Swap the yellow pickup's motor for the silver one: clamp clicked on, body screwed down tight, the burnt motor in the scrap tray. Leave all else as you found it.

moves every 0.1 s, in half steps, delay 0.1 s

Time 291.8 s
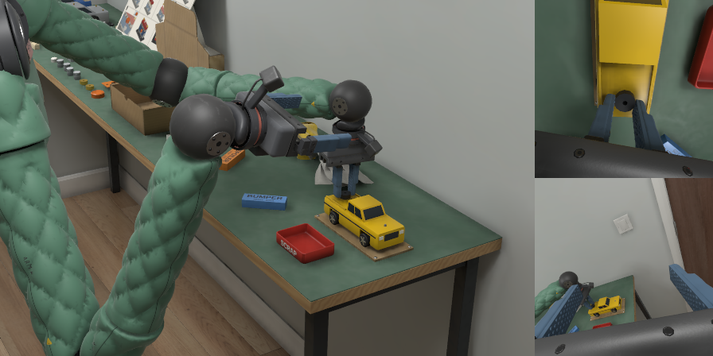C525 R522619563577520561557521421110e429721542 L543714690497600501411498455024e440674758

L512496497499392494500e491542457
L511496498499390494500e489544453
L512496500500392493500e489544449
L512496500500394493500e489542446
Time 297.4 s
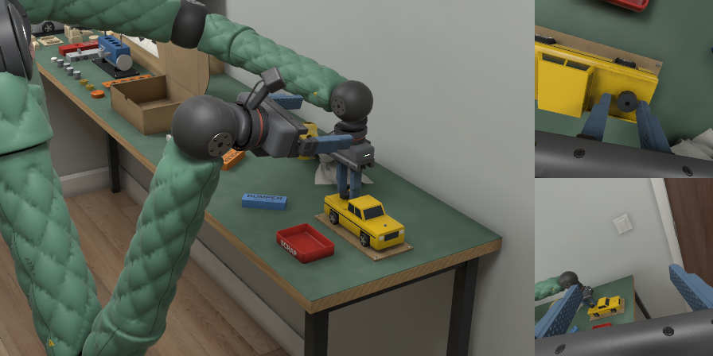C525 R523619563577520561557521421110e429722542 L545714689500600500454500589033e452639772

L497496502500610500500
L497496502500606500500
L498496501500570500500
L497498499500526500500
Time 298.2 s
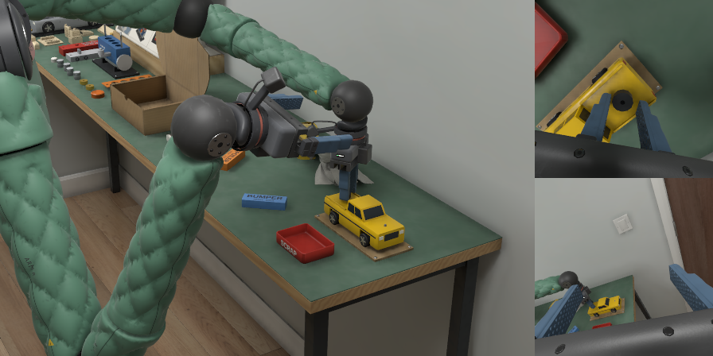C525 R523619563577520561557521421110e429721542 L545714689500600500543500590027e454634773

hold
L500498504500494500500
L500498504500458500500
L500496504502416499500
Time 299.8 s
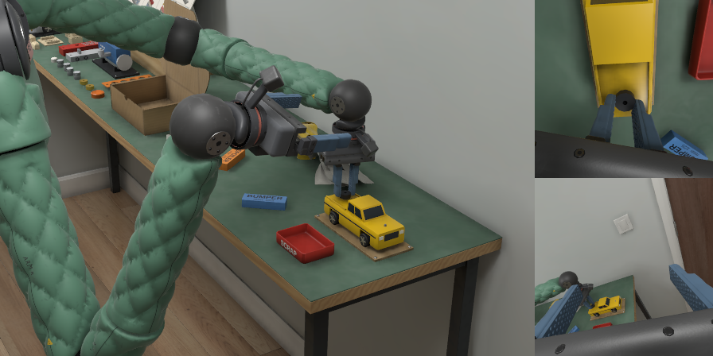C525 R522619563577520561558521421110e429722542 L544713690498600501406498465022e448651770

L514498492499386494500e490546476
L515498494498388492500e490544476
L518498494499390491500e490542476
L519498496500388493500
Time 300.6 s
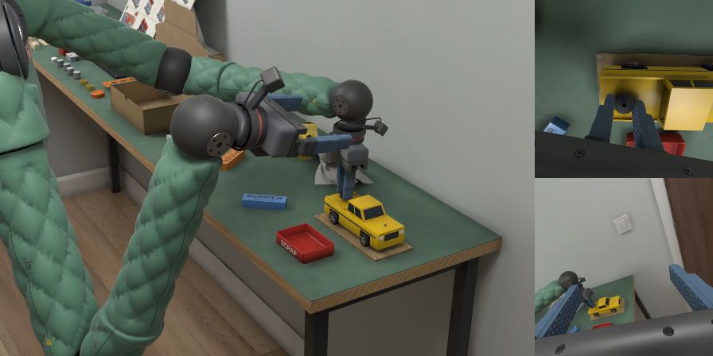C525 R523619563577520561557521421110e429721542 L544713689497600500542501409023e443668762

L513496502500388493500e488548463
L511496503500390493500e487548459
L511496503501388495500e488546456
L511496503501388495500e489544453
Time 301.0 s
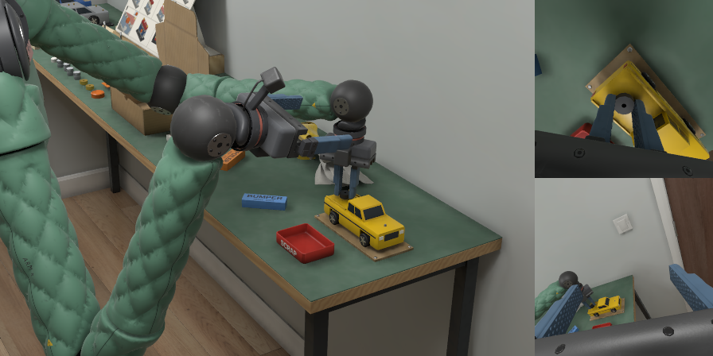C525 R523619563577520561557521421110e429722542 L544713689498600500595502468022e440677755

L509496504501390495500
L509496504501394495500
L509498504501432495500
L509498504501472495500
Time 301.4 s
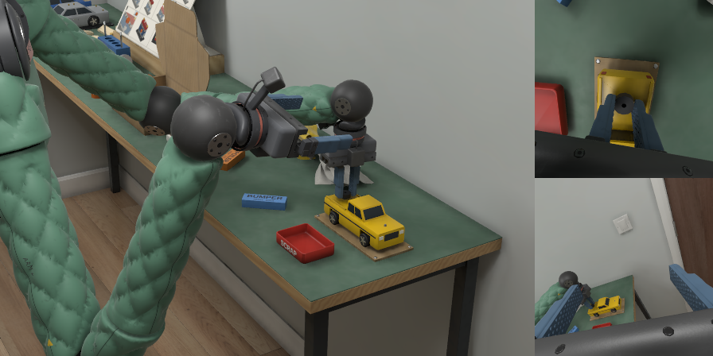C525 R523619563577520561557521421110e429721542 L544713689498600500588502547022e436687746

hold
L507498505
L498498501500500500500
hold
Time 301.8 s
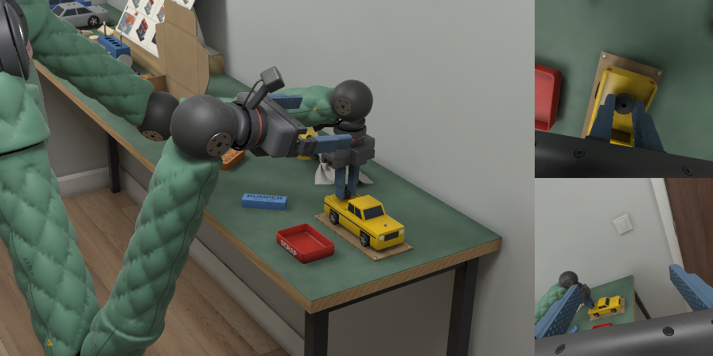C525 R523619563577520561557521421110e429721542 L544713689498600500582502557022e436688744

hold
hold
L496496500500500500500
hold
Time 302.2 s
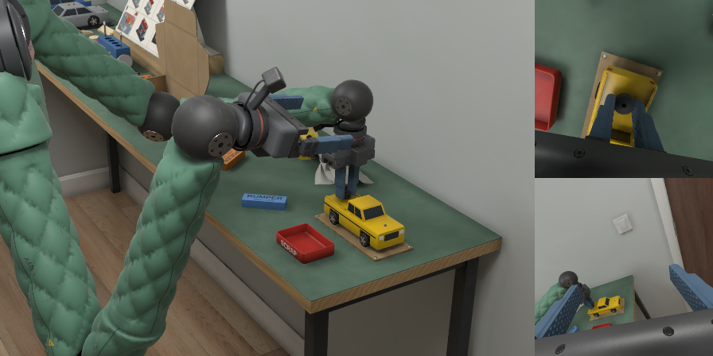C525 R523619563577520561557521421110e429721542 L544713689498600500582502558022e436689744

hold
hold
hold
L497496502500500500500
hold
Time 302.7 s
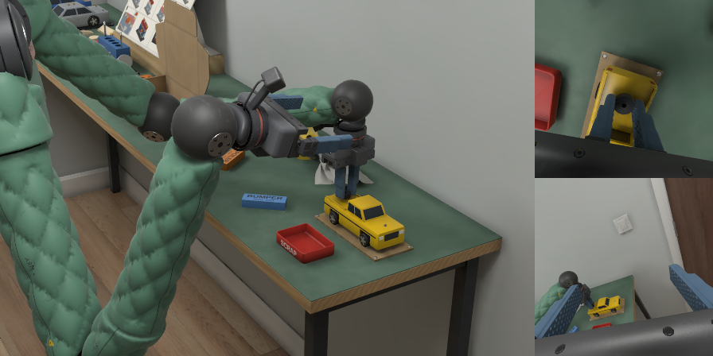C525 R523619563577520561557521421110e429721542 L544713689498600500581502558022e436689744

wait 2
L501496502501506497511
L506496503501518495500e513482514
L509496504500554496500e524448546
L507498505501590497500e529434557
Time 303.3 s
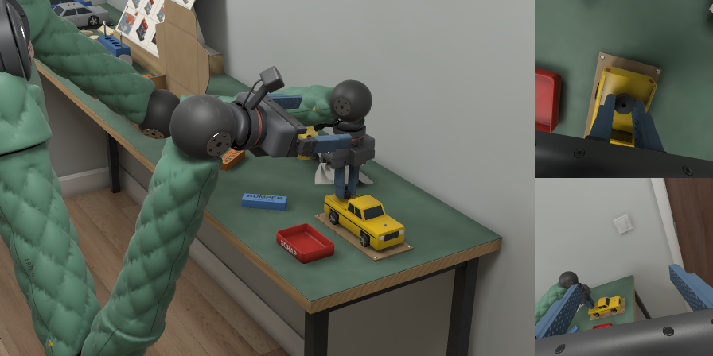C525 R522619563577520561557521421110e429722542 L544713689499600500587501549032e436688746

L502498503499608498500e524442546
L499498503500612500500
L499496503500612500500
L498496501499612498500
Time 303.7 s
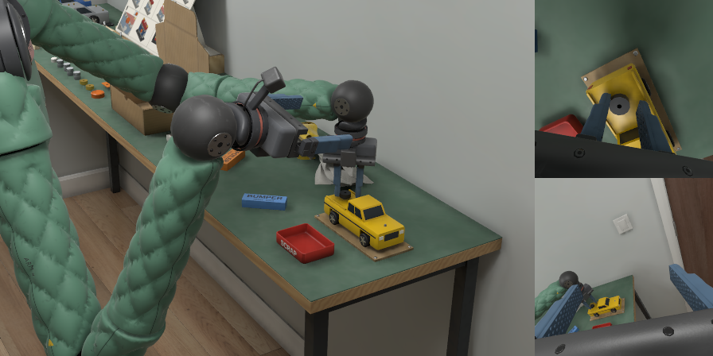C525 R523619563577520561557521421110e429722542 L545714689499600501596501474034e440675757

L499496503499610498500
L498496504500612500500
L498496501500612500500
L498496501500608500500e516466512
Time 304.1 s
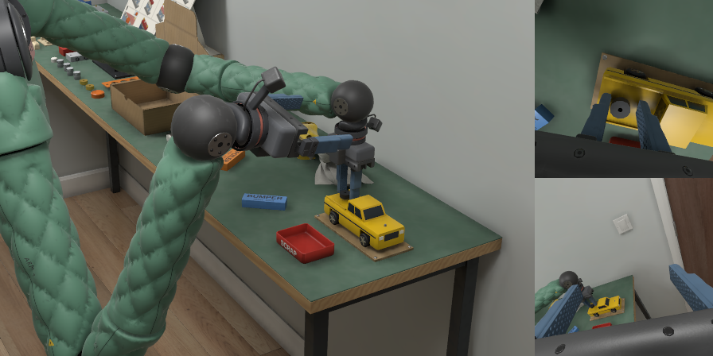C525 R523619563577520561557521421110e429722542 L546713689500600501546501411033e444665763

L497496502500610500500
L496496500498610501500
L498496501498610501500
L497498499500610500500
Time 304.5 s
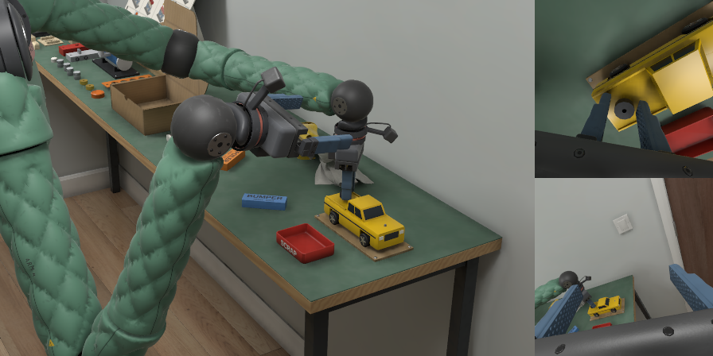C525 R523619563577520561557521421110e429722542 L545713689500600500468500405033e446657768

L498496501500610500500
L497496502500610500500
L497496502500610500500
L498496504500610500500
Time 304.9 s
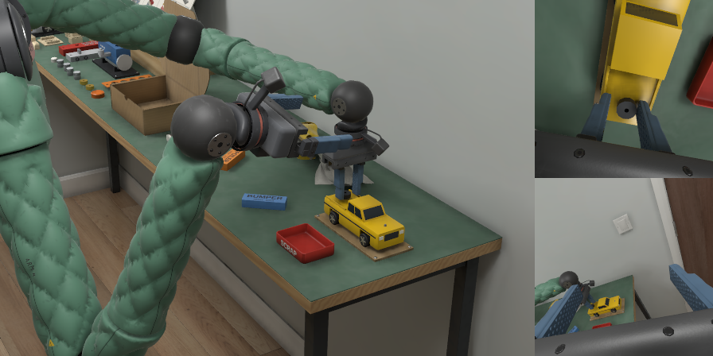C525 R523619563577520561557521421110e429722542 L545714689500600501409500459034e449649770

L499496503500610500500e512478497
L499496503500608500500
L498496501500610500500
L498496501500612500500
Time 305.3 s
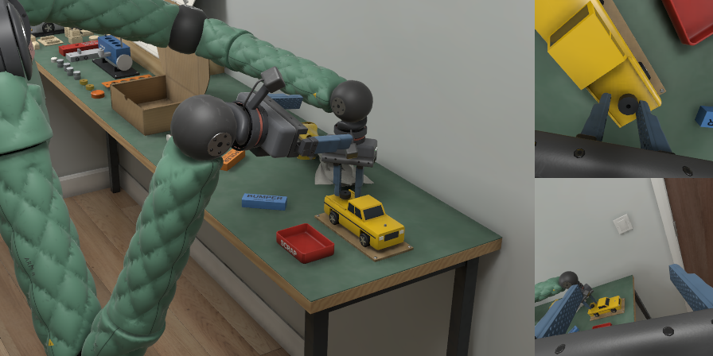C525 R523619563577520561557521421110e429721542 L545714689500600500408500539033e451643772

L497496499500608500500
L497496499500608500500
L498496501500608500500
L498496501500610500500
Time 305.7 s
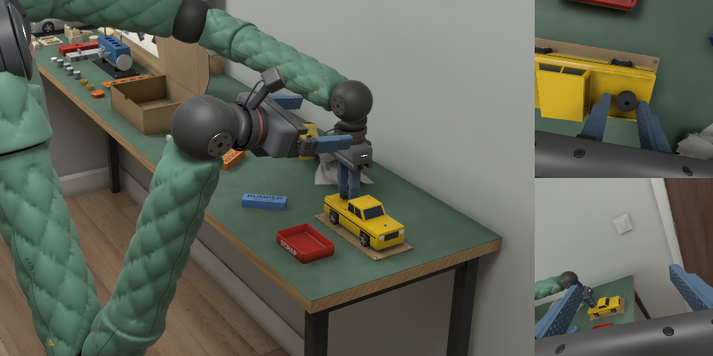C525 R523619563577520561557521421110e429721542 L545714689501600500465500594033e453637773

L498496501500608500500
L496498500501602502500
L496496500501564502500
L498496501
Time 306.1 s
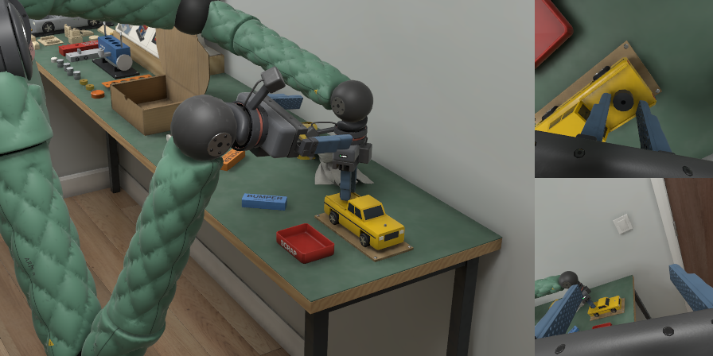C525 R523619563577520561557521421110e429722542 L545713689500600500539500592033e454631773

hold
L497496502499500498479
hold
hold
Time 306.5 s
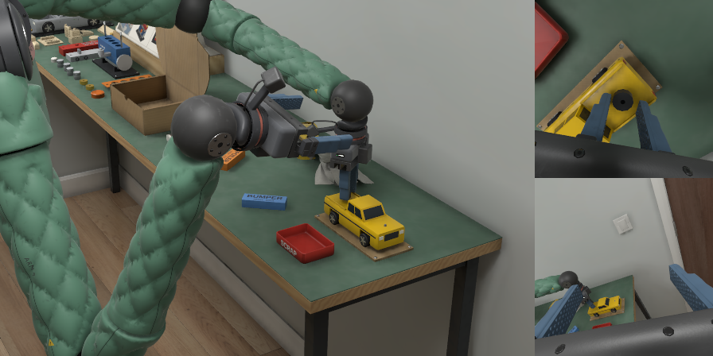C525 R523619563577520561557521421110e429721542 L545713689500600500543500590030e455631773

hold
L500498504500492500500
L500498504500454500500
L500498504500412500500
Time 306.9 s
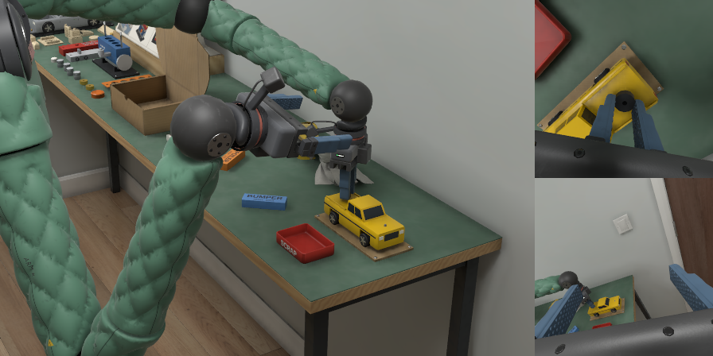C525 R523619563577520561557521421110e429721542 L545713689500600500538500593022e454631773

L500498504500392500500e497534488
L499498503500386500500
L500498500500388500500
L500498500500388500500
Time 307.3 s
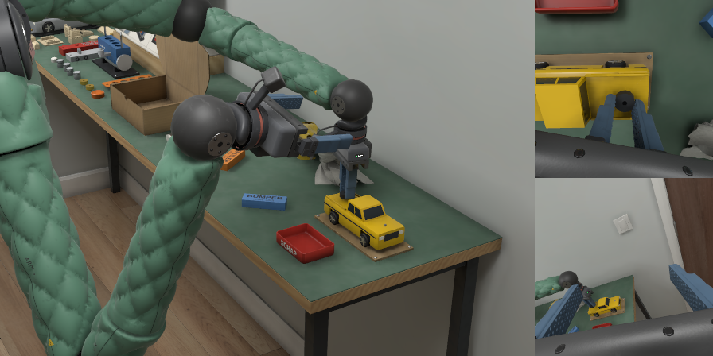C525 R523619563577520561557521421110e429721542 L545713690500600500462500592022e453636773

L501498497501386497500
L502498496501386497500
L504498495499386498500
L504496495498386497500
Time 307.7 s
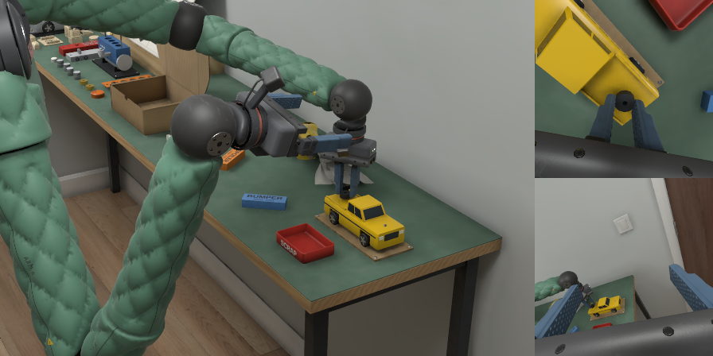C525 R523619563577520561557521421110e429721542 L544713690499600501406499535022e451641772

L506496494498386497500
L508498493500386496500e493542481
L509496492500388496500
L512498493500388496500
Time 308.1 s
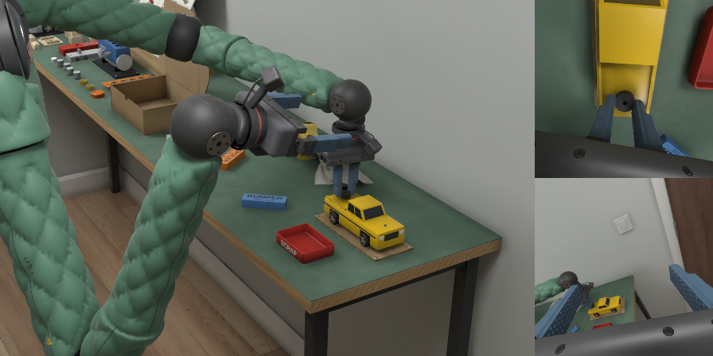C525 R522619563577520561557521421110e429721542 L543713690498600501410499456022e449648771

L513498495499386494500
L516498495498386492500
L517498497500388493500
L515496498500388493500
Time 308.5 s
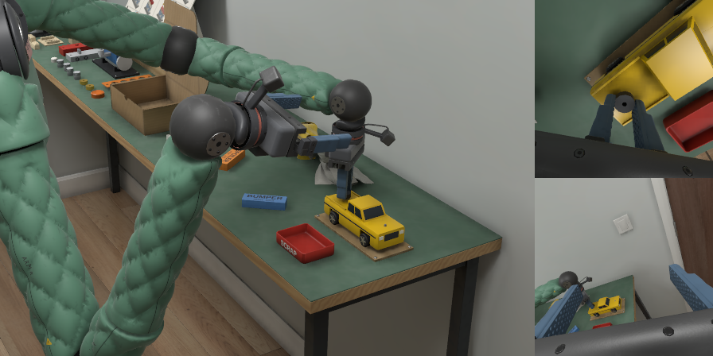C525 R522619563577520561557521421110e429721542 L543713689497600500472500404023e447655768

L513496499500386493500
L512496500500388493500
L513496502500386493500e488546472
L513496502500386493500e488548468
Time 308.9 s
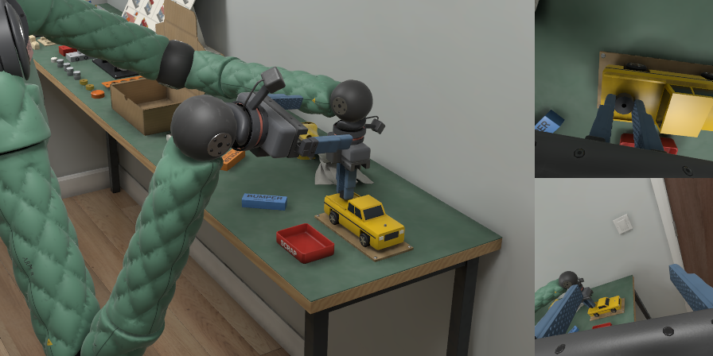C525 R523619563577520561557521421110e429721542 L544713689497600500551502414022e444663764

L511496503501386495500
L511496503501388495500
L511496503501390495500
L511496503501388495500
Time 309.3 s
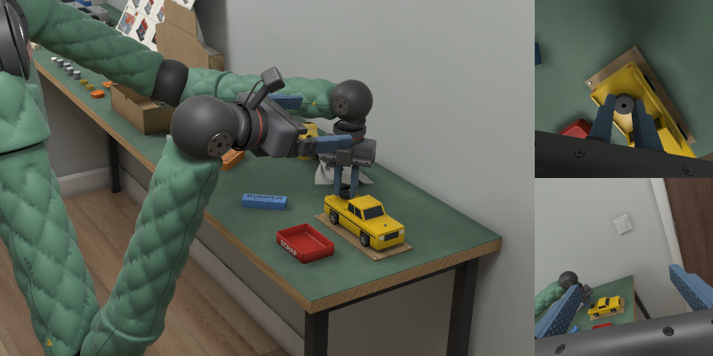C525 R523619563577520561557521421110e429721542 L544713689498600500598502480022e441673759

L509496504501388495500
L509496504501394495500
L509496504501434495500
L509498504501474495500
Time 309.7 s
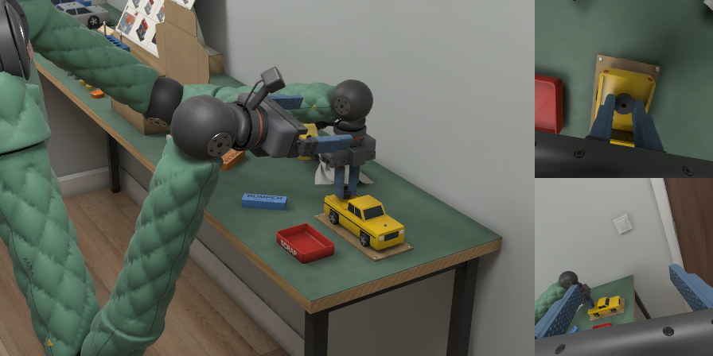C525 R523619563577520561557521421110e429721542 L544713689498600500585502553022e438682751

hold
hold
L498498501500500500500
hold
hold
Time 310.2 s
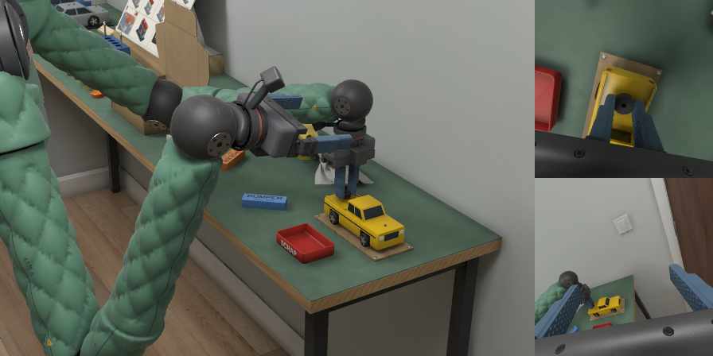C525 R523619563577520561557521421110e429721542 L544713689498600500583502556022e438683750

hold
L496496500
hold
hold
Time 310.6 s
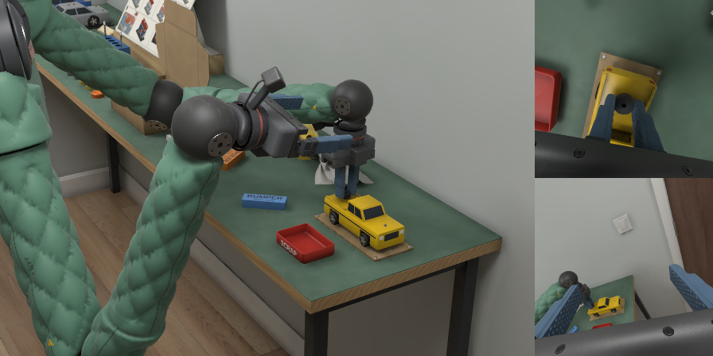C525 R523619563577520561557521421110e429721542 L544713689498600500583502556022e438683750

hold
hold
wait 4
L502496503501504497511
L506496503500514496500
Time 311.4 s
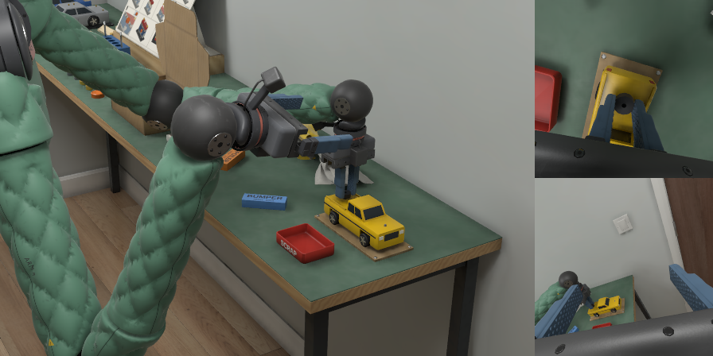C525 R523619563577520561557521421110e429721542 L544713689498600500583502556022e437683750

L506498503500550496500
L501498502499586498500
L499496503500604500500
L500496504500610500500
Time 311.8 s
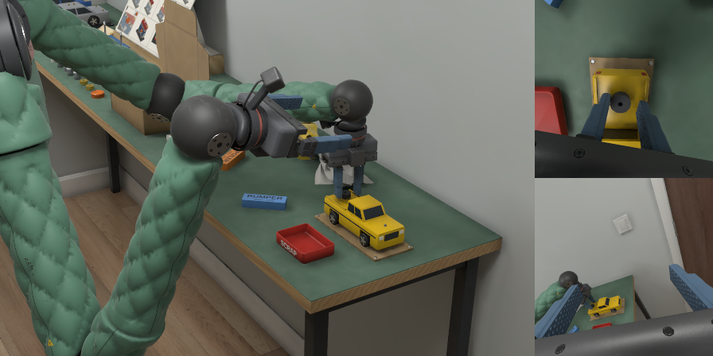C525 R523619563577520561557521421110e429721542 L545713689500600500597500524033e439679754

L499496503500612500500
L498496501500610500500
L498496501500610500500
L498496501500608500500e517464513
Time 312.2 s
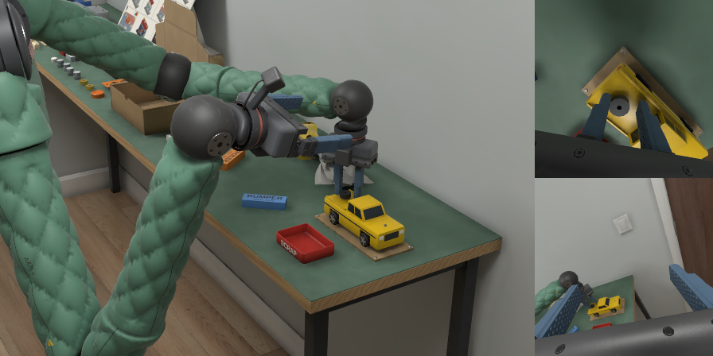C525 R523619563577520561557521421110e429721542 L545713689500600501584500445033e442668762

L497496502500612500500
L496496500498610501500
L498496501498610501500
L498496501500610500500
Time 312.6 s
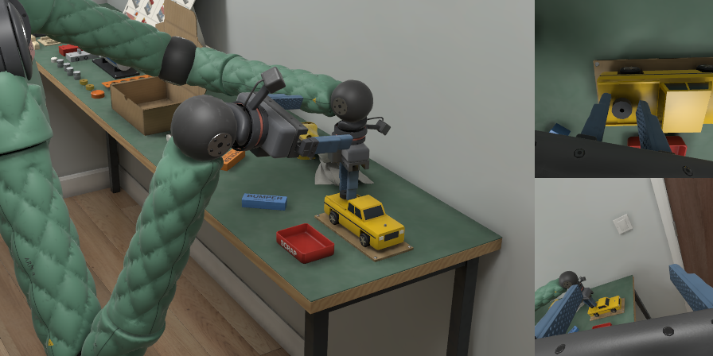C525 R523619563577520561557521421110e429721542 L545713689500600501518501402033e445660766

L498496501500610500500
L497496502500610500500
L497498502498608501500
L498496501498608501500
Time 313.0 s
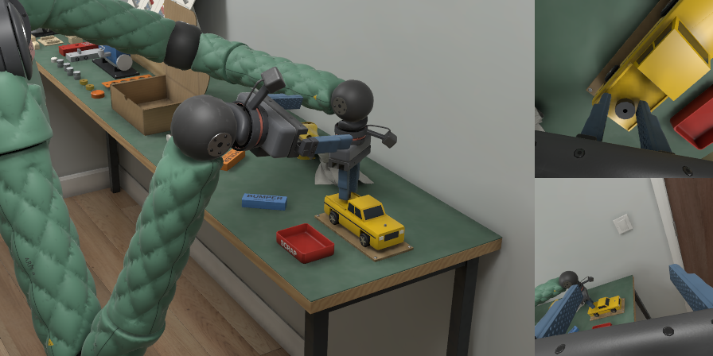C525 R523619563577520561557521421110e429721542 L545713689500600501440501420033e448651769

L498496501500608500500
L498496504500608500500e513478499
L499496503500610500500
L499496503500610500500
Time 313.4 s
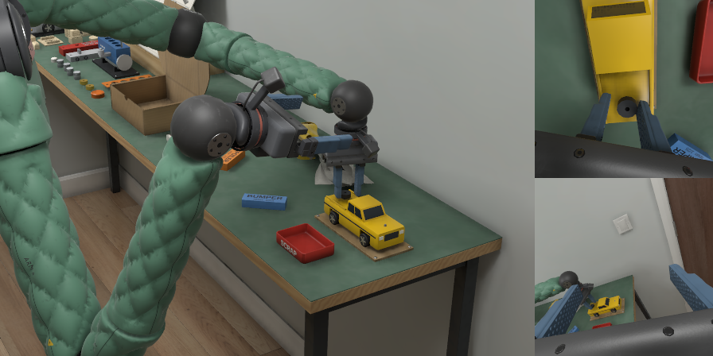C525 R523619563577520561557521421110e429722542 L545713689500600500401500488033e450645771

L498496501499610498500
L498494501500610500500
L497496499500608500500
L498496501500610500500
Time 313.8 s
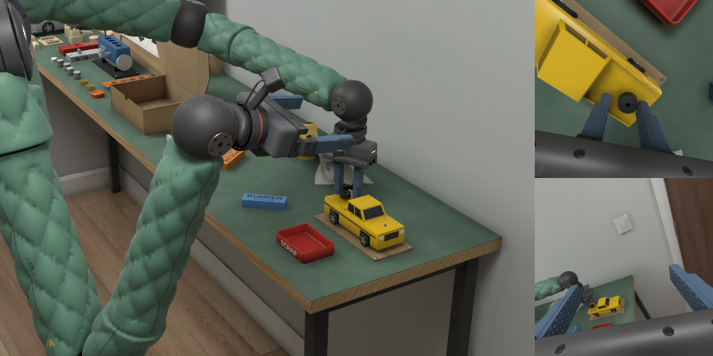C525 R523619563577520561557521421110e429722542 L545713689500600500423500564033e452639773

L496498500500610500500
L498496501500610500500
L498496501500612500500
L498496501500602500500
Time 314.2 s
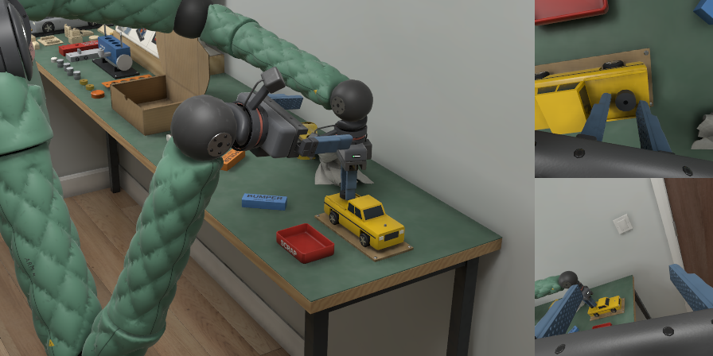C525 R523619563577520561557521421110e429722542 L545713689500600500495500600033e454633773

L498496501500566500500
L496498500500524500500
hold
L498496501500500500479
